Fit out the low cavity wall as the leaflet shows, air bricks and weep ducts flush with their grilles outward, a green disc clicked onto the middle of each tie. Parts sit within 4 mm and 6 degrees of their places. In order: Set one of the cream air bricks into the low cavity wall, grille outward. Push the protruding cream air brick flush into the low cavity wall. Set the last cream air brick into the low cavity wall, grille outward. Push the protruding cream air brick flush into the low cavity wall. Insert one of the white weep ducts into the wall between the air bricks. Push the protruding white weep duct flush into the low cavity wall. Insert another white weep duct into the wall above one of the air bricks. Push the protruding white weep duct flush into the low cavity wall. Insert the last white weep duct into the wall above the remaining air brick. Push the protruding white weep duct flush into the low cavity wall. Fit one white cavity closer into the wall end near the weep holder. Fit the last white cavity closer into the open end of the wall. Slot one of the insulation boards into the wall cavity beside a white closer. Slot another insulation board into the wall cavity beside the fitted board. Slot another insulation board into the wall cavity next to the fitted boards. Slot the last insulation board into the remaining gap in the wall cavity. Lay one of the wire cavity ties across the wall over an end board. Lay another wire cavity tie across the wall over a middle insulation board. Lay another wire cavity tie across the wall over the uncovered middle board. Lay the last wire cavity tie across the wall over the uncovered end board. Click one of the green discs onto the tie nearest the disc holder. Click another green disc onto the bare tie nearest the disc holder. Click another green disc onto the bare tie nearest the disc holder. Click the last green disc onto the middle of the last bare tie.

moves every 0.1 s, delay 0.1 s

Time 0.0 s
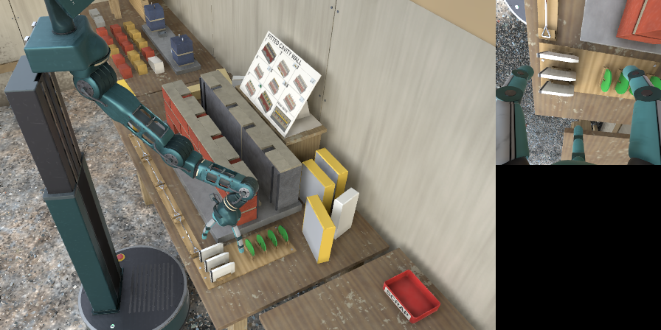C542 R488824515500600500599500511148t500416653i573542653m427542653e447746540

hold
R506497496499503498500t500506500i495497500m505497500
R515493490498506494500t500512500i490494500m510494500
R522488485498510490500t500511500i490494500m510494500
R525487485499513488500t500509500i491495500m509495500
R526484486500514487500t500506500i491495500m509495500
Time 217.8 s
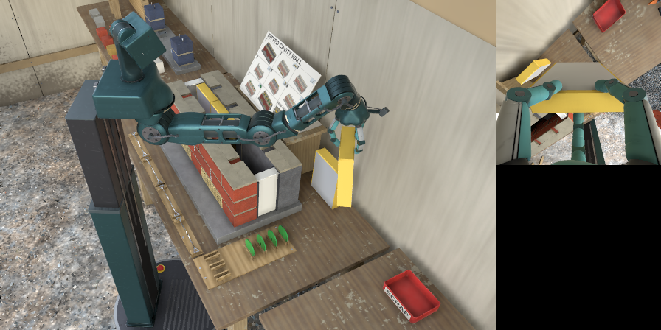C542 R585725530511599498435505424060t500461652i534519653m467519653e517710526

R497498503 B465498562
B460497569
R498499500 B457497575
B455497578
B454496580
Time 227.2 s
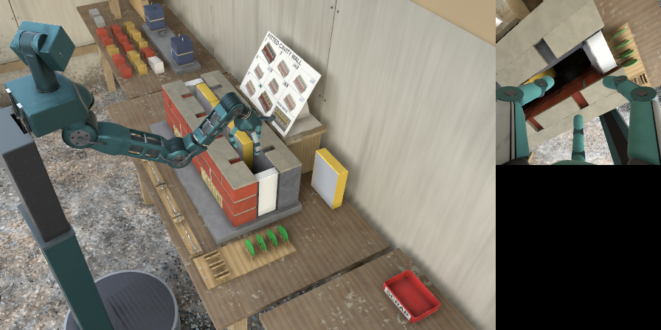C542 R508777586510600500443506418088t500448652i545526653m455526653e444763557

hold
R500500501
B506500498
B517500495
B530500491
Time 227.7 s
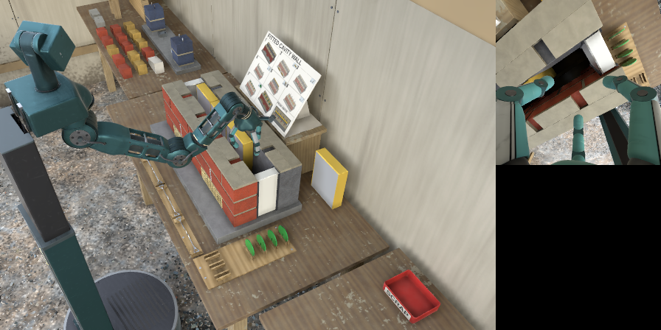C542 R508777586510599499443505418088t500448652i545526653m455526653e444763558

B541500488
B550499485
B558499483
B564499482
B568499481
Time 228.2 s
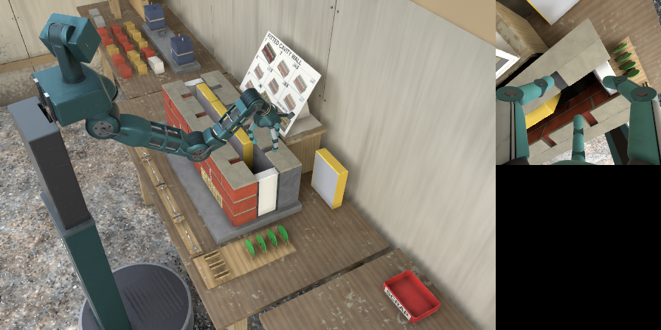C542 R532777594510599498439505421088t500448652i545526653m455526653e469763570

B568499479
R501501500 B567499480
B564499481
R499499499 B558499482
B549499485
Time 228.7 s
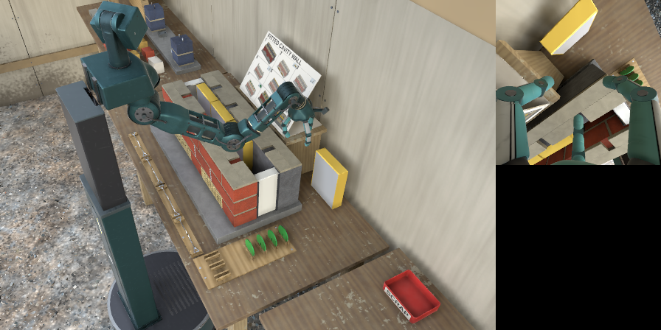C542 R561777601510600498434505425088t500448652i545526653m455526653e494763580

B539499489
B528500492
B516500496
hold
hold
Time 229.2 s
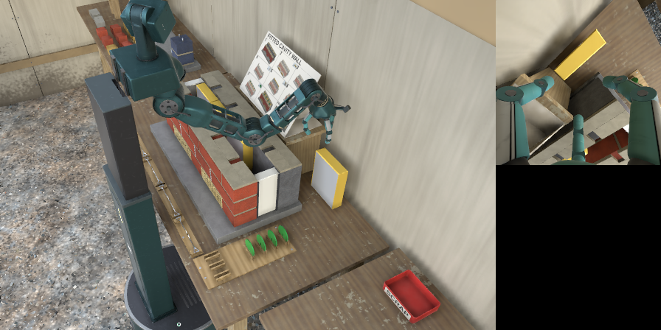C542 R579777605509600497431504428088t500448652i545526653m455526653e511763587

hold
hold
hold
hold
hold
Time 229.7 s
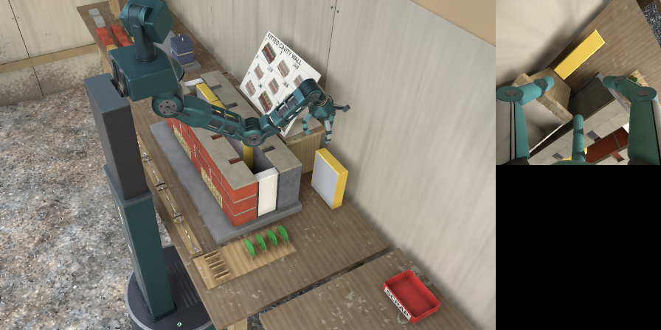C542 R578777605510599497431505428088t500448652i545526653m455526653e510763587

hold
hold
hold
R506512498500503501500
R512524496501506502500
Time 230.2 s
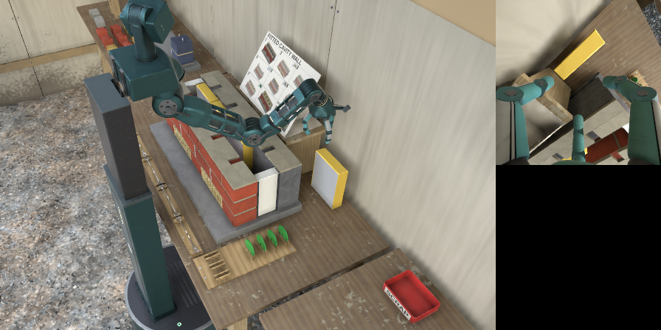C542 R579777604510599497431505428088t500448652i545526653m455526653e510763586

R516533494502511503500
R517535493502514504500
R518537493502516504500
R517536494502515504500
R513532495501511502500
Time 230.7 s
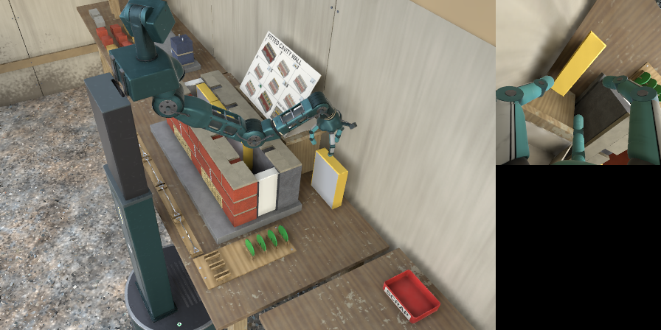C542 R586793602503600499418502443088t500448652i545526653m455526653e510763585

R509525497500507501500
R504515499500504500500
R501505500
hold
hold
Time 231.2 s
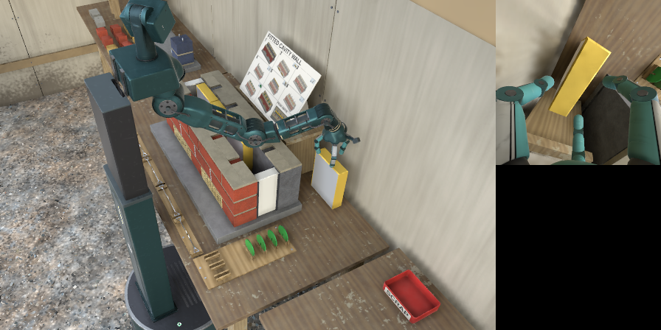C542 R590804600500600500411500454088t500448652i545526653m455526653e511762585

R501509500
R501518499500499500500
R500520499
R500515500
R500509500
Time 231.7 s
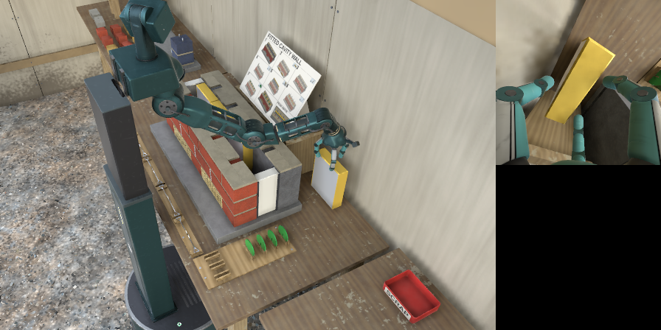C542 R590809600500600500412500453088t500448652i545526653m455526653e510763585

hold
hold
hold
Rt500519500i489493500m512493500
hold
hold
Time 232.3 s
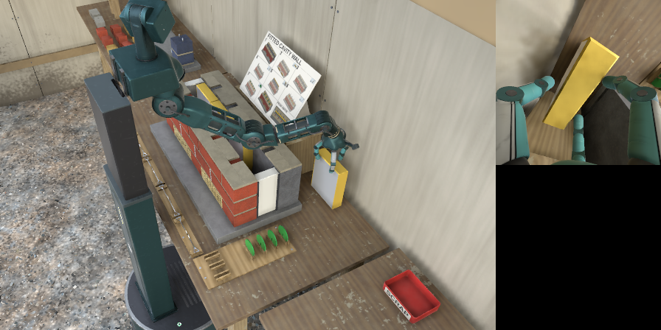C542 R590811600500600500412500453073t500458653i540523653m460523653e510764585

Rt500507499i494497499m505497499
Rt500511499i492495499m507496499
Rt500515498i489494498m510494498
Rt500519496i487493497m512493497
Rt500522494i486492496m514492497
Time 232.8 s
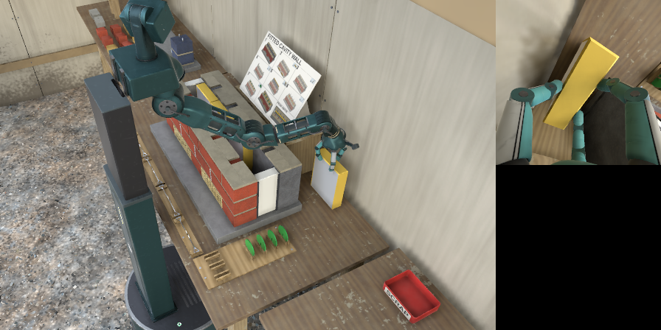C542 R590811600500600500412500453062t500463654i536521653m464521653e510764585

Rt500524491i484491495m515491496
Rt500527489i483490494m517490495
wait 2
R500488500t500504499i498499500m502499500
R500475500t500507498i497498500m503498499
R501464500t500511497i495497500m505497499
R499461500501500500500t500515495i493496499m507496498
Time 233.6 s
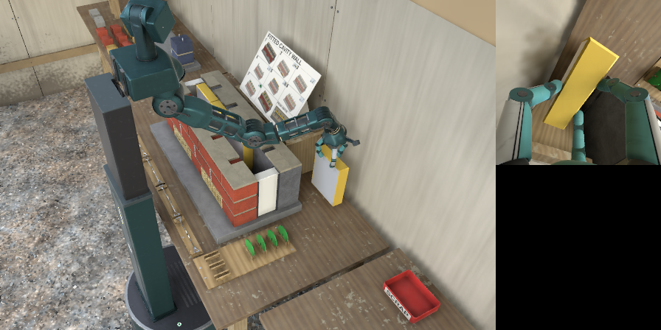C542 R590803600500600500412500453063t500462653i536521653m464521653e511762585

R499459498t500519494i491495499m509495498
R499463497502499501500t500522492i490494497m510494497
R500477498
hold
hold
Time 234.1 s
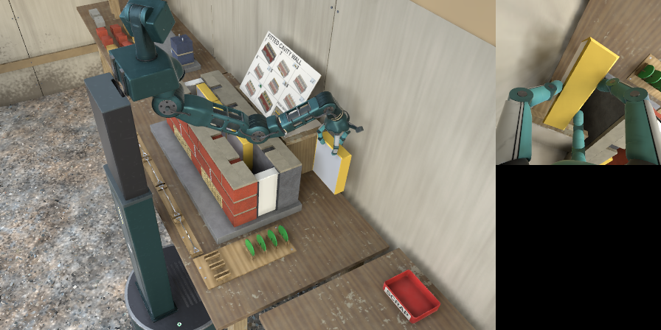C542 R590789599500600502412501452062t500464653i535520653m465520652e514757584

R500500500t500505500i498499500m502499500
R500497499t500508499i496498499m504498500
R499482496501500500500t500511498i494497499m506497500
R498465493503499501500t500516496i493496498m508496499
R497453488506497501500t500520495i491495498m509495499
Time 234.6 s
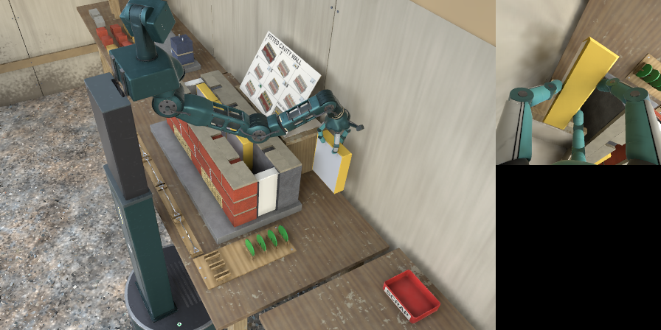C542 R590782598499600504412501452063t500463654i535520653m465520653e516754583

R496449483508495502500t500523493i490494498m510494498
R495448477509494502500
R494450473510493503500
R492452469512492503500
R491453468513490503500
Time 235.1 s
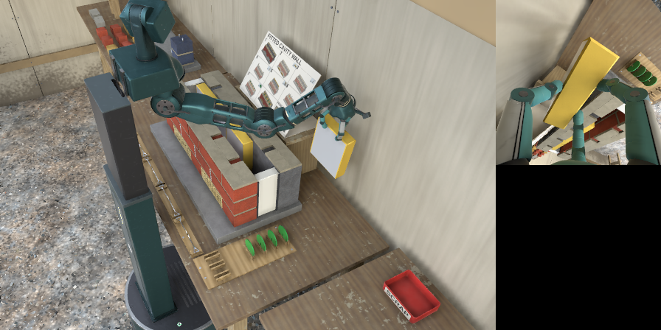C542 R587756587494598520418507443062t500463654i535520653m465520653e521737569

R488454471514489503500
R486452477514488502500
R483452487514487502500
R482452496514486502500
R481455505514486501500
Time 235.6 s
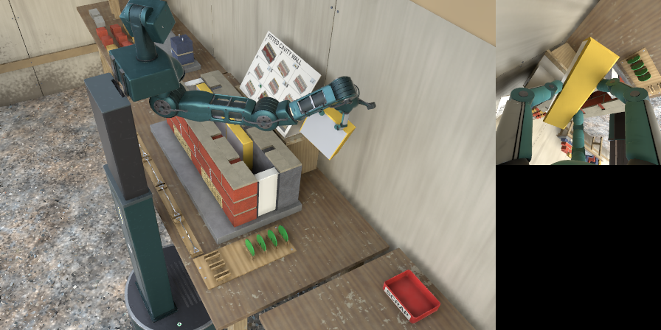C542 R579731577483590541432519429062t500463654i535520653m465520653e521714556

R480457511514486500500
R479460516514486500500
R480462520513486500500
R479464524512485499500
R479465528512485499500
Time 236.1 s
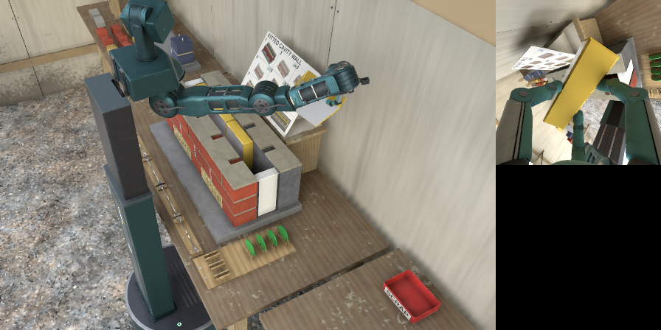C542 R569712585472579554450536421062t500463654i535520653m465520653e519702555

R478466532512484498500
R478467535511484497500
R477468538510484497500
R476470539509485497500
R475473542508485496500
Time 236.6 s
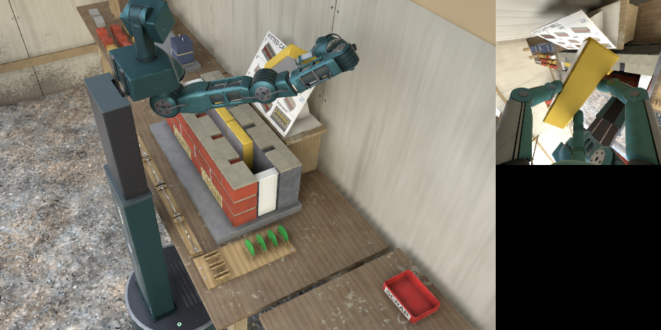C542 R556692604458570558478554419062t500463654i535520653m465520653e520696565

R474476544506486495500
R473479546504486495500
R473483547503487496500
R474487549501489496500
R474491550499490496500
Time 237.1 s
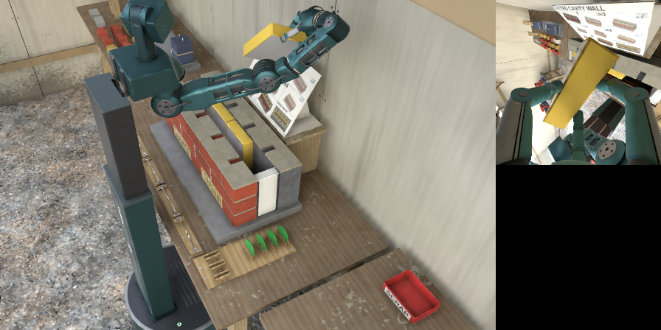C542 R542683628451570552502560420062t500463654i535520653m465520653e521696581

R473495550497491496500
R473500550496492496500
R474504550495493496500
R475507550494494497500
R475510550493496497500
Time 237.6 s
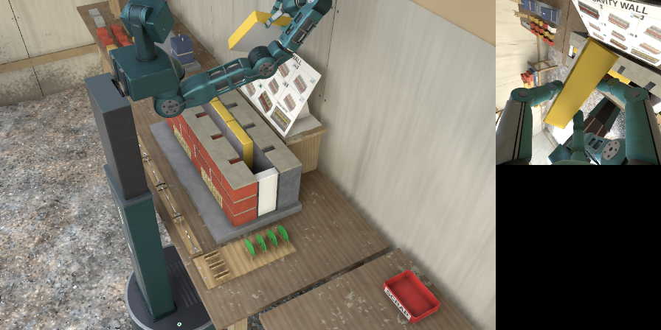C542 R529683651450577540517554417062t500463654i535520653m465520653e518696598

R475513549493497498500
R475515549492498498500
R475515548492498498500
R473513547492499498500
R471511547493500498500
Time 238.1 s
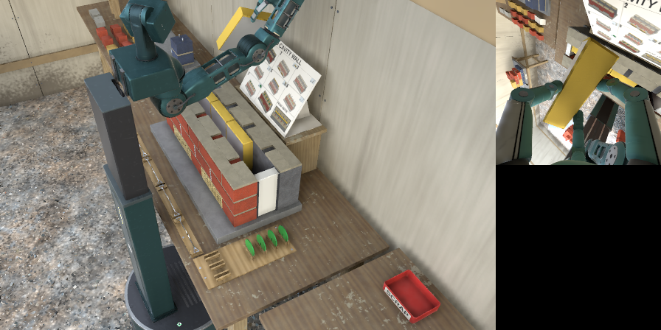C542 R514691678451584524524539411062t500463654i535520653m465520653e507695622

R468507545494501498500
R465504544495501498500
R462499542495501499500
R461495538496501499500
R462491532
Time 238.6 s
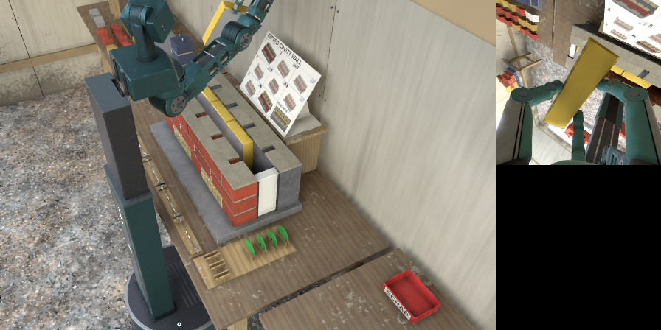C542 R496693701454587515523529407062t500463654i535520653m465520653e492688636

R467490525
R481492514
R494497505
hold
R502500499
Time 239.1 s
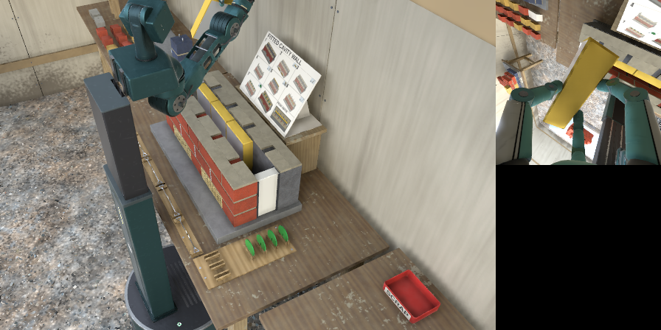C542 R487690707455588515523528407062t500463654i535520653m465520653e485684640

hold
B499500496
B497500490
B495500481
B493500473
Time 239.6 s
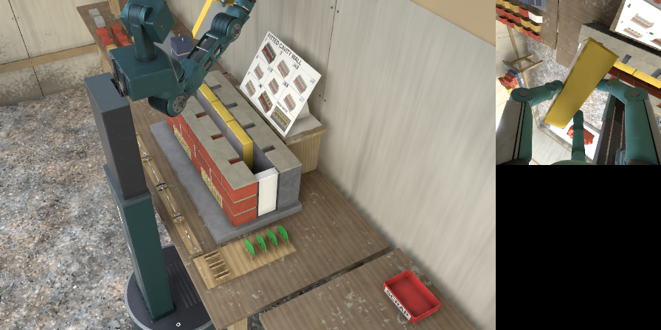C542 R489690706455588517521529406062t500463654i535520653m465520653e486684638

B491500465
R501499498 B489500458
B487501451
R500499499500501500500 B486501445
B484501439
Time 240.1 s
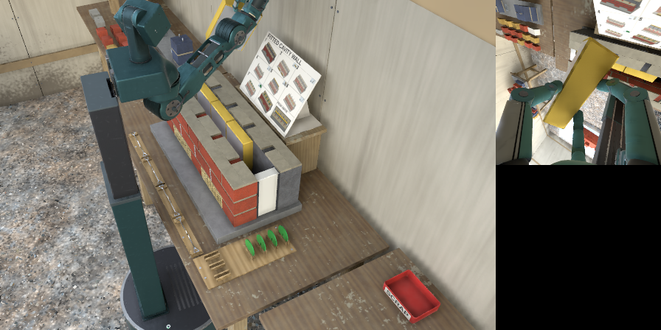C542 R506690690458588524505529404062t500463654i535520653m465520653e492684623

B483501435
R500500499 B481501428
B480501424
B479502420
B478502418
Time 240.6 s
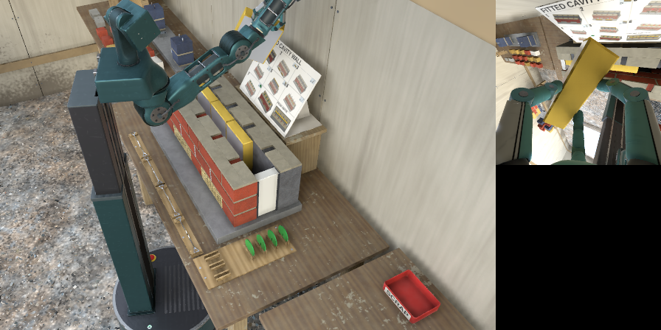C542 R524690663465588533483528406062t500463654i535520653m465520653e495685605

R500499499 B478502416
B477502415
B477502413
B477502413
B477502414
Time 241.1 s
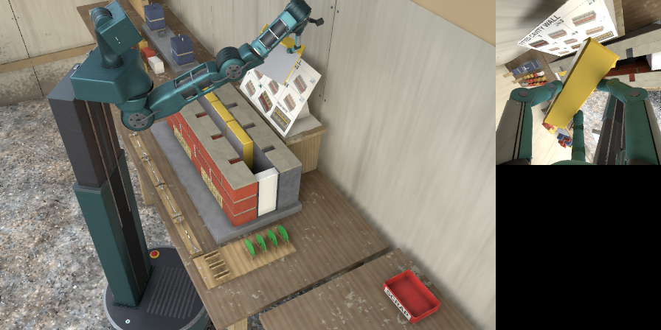C542 R538690618478588543452529417062t500463654i535520653m465520653e490684570

B477502415
B478502417
B479502420
R500500501 B480502423
B481502427
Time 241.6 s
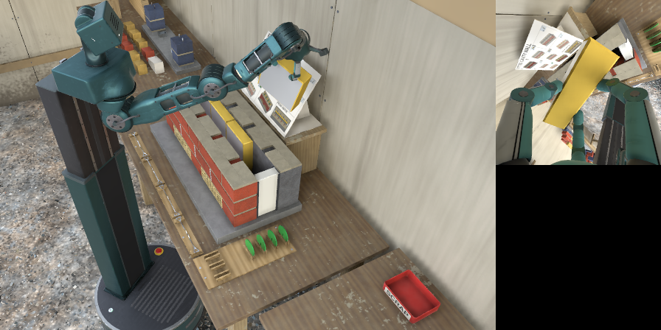C542 R537690577492588548429529435062t500463654i535520653m465520653e477684545

B482502432
B484502438
R500500501 B485501444
B487501450
B488501456
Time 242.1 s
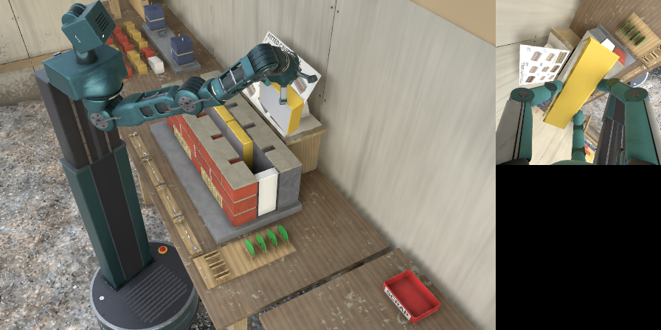C542 R530690550502588548418529451062t500463654i535520653m465520653e466685532

R500500501 B491501462
B492501470
R501500501 B495501478
B496501486
R501500502500499500500 B498501493
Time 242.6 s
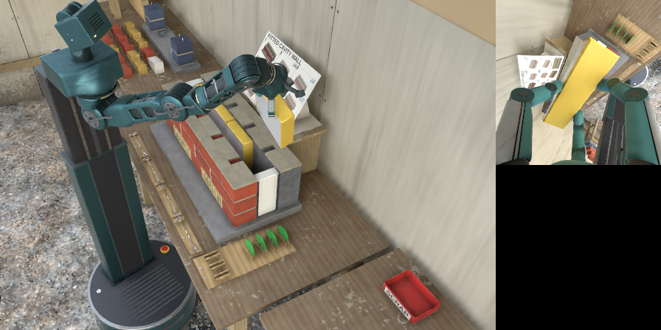C542 R523690536507588548413529460062t500463654i535520653m465520653e457685525

B494501499
B483501503
B468501508
B455500514
B446499519
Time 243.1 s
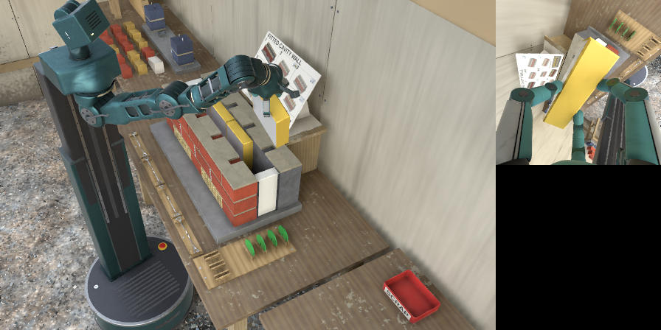C542 R519691540506587548413528461062t500463654i535520653m465520653e452684529

R495496507 B439499520
B435499520
B435498519
B439498518
B446498515
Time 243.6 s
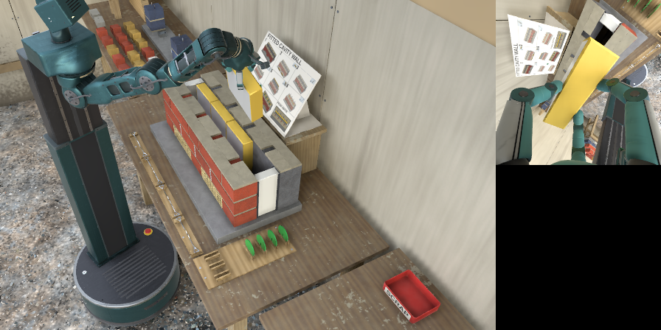C542 R498690575504588548415528455062t500463654i535520653m465520653e434684557

B456499511
B468499508
B481499505
hold
hold
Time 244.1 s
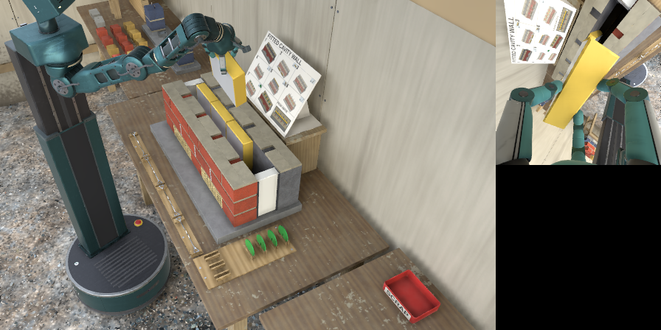C542 R485690593503588548417529453062t500463654i535520653m465520653e421684575

hold
hold
hold
hold
hold
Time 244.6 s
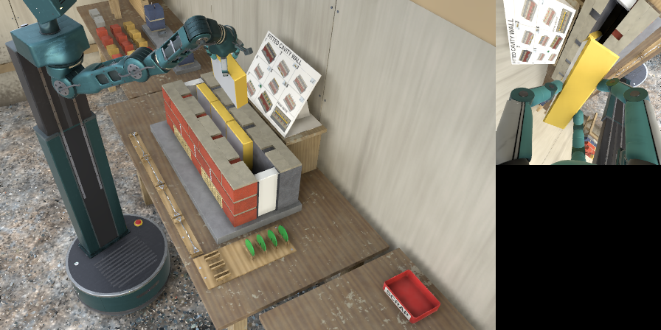C542 R486690592503588548417528453062t500463654i535520653m465520653e421684575

hold
hold
R506512500498500500500 B500500500
R511525502496501500500
R517537504493502500500
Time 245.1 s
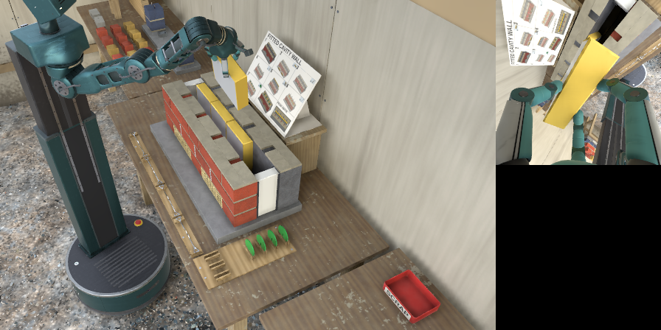C542 R488693591503589546416528453062t500463654i535520653m465520653e421685575

R521543504490503499500
R522546504487503499500
R521546504485503499500
R521545504484504498500
R521545504484504498500
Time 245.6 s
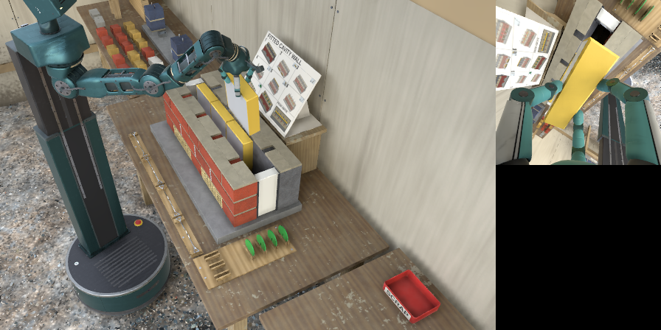C542 R499719593507597524414518452062t500463654i535520653m465520653e430707584

R520544504486503499500
R519543504488502499500
R515537502492502499500
R509528501495501499500
R503515500
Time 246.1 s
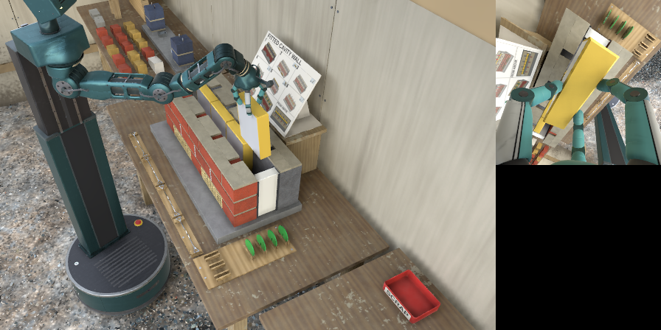C542 R508739594509599505412510453062t500463654i535520653m465520653e432719591

R500505500
hold
hold
R500509500501501500500
R501519499502501500500
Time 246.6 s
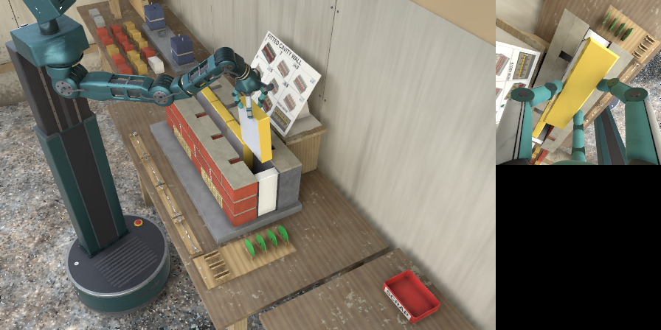C542 R508741594510599505412511453062t500463654i535520653m465520653e432721591

R501526499
R501526499
R500535500
R500543501
R500550501
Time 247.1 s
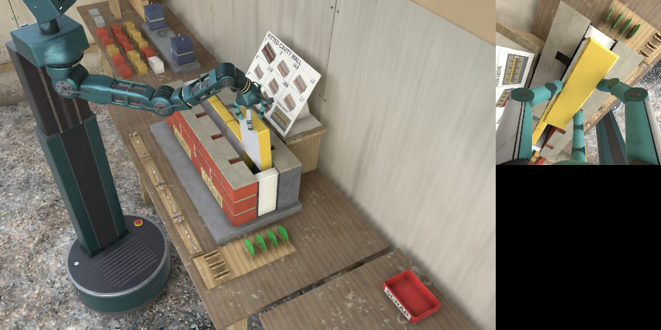C542 R509759594509599506412511454062t500463654i535520653m465520653e430735591

R501551501
R501552500
R501551501
R500549500
R500546501
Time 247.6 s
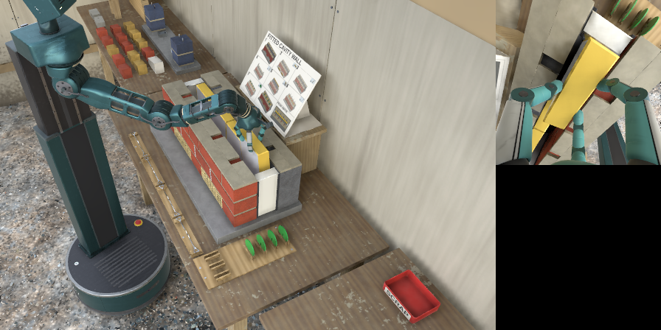C542 R509785595509599506412511454062t500463654i535520653m465520653e426750592

R500538500
R500529500
R500521500
R500517500
R500510500
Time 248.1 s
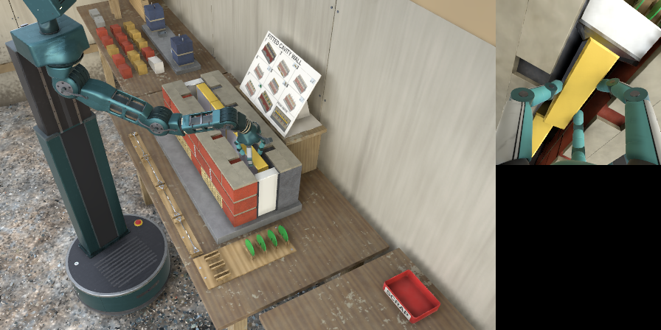C542 R509800595509599506412511454062t500463654i535520653m465520653e424755593

hold
hold
Rt500491500i510506500m492504500
Rt500484499i517510499m486508500
Rt500479498i518510499m482510499
Rt500491499i508505499m491505499
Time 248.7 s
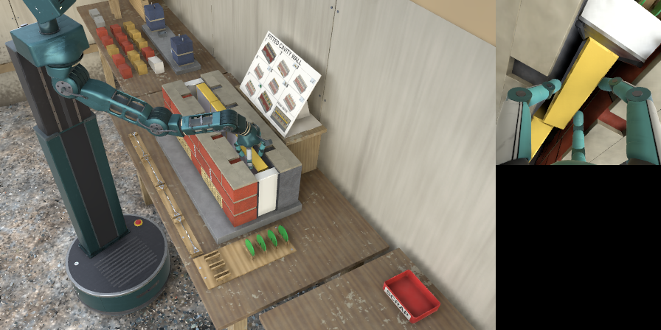C542 R509801595509599506412511454083t500454653i546526653m456525654e424756593

Rt500497500i497498500m502499500
Rt500500502i493496500m509495500
Rt500503502i489494500m512493499
Rt500506502i495497500m505497500
Rt500507501i500500501m499500500
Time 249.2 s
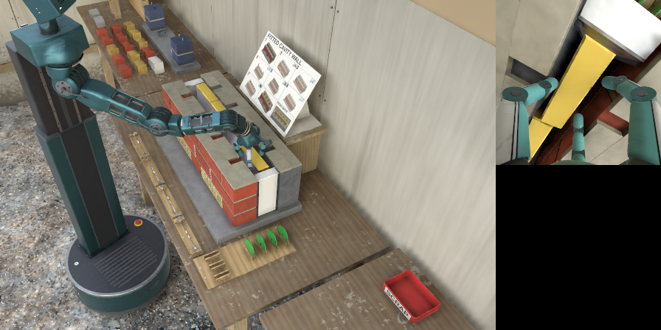C542 R509801595509599506412511454078t500455654i542524652m459524653e424755593

Rt500502499i503502500
Rt500498499m497502500
Rt500497499
hold
Rt500500499
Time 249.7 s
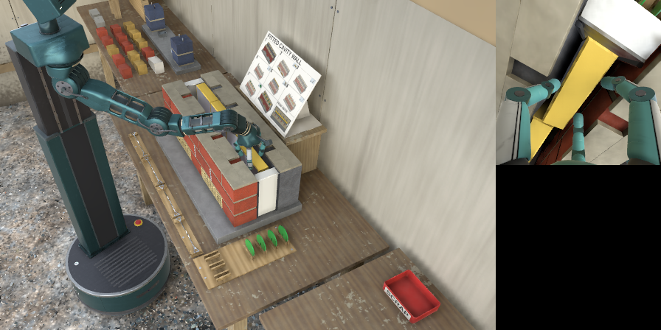C542 R509801595509599506412511454077t500458653i543525653m458524653e424755593

R501498500
R502491501
R504482502
R504474502
R502475502
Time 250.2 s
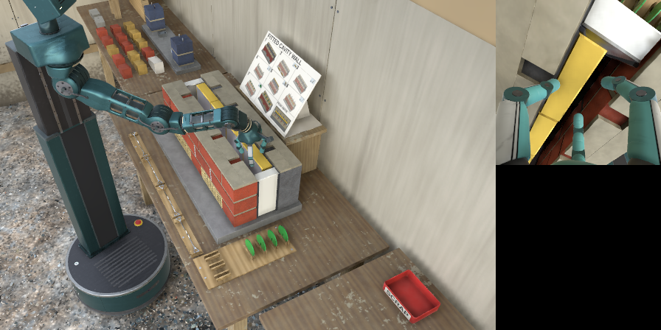C542 R511796595510599506412511454077t500458652i543525653m457525653e425753593

R501485501
hold
hold
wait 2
R491492490t500504500i496498500m504498500
R482486478t500510500i491495500m509495500
